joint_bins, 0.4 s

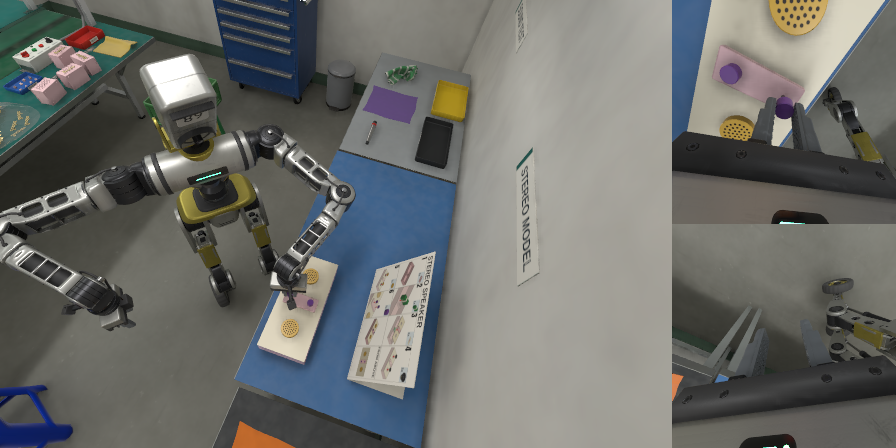R joints 108 86 -114 123 -92 84 -52, 330 -360 953, 0 0 -100, -100 1 0, 40. L joints 77 30 -86 93 78 -88 33, 457 102 903, 0 0 -100, -51 -86 0, 21. Torso joints 435. Base. Camera 814 -7 1932, -44 31 -84, 47 88 8

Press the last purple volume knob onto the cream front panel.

128 128 128 128 128 128 128 93 121 128 125 126 122 134 127 18 128 128 128 128
